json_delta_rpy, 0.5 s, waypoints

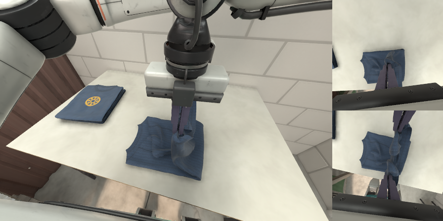R 326 4 256, 0 0 -100, -1 -100 0, 4. L 498 -4 255, 0 0 -100, -1 -100 0, 4. Base. Head 8 46. Camera 150 11 503, 69 10 -72, 14 -99 0

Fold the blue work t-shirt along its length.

{"right": {"position": {"x": -1.4, "y": -26.2, "z": 0.4}, "rotation": {"roll": -0.1, "pitch": 0.1, "yaw": -4.9}, "grip": 0.00}, "left": {"position": {"x": -2.4, "y": -40.0, "z": 0.5}, "rotation": {"roll": -0.1, "pitch": 0.1, "yaw": -4.7}, "grip": 0.04}, "base": {"forward": 0.0, "left": 0.0, "turn_left": 4.1}, "head": {"pan": 0.1, "tilt": 0.0}}
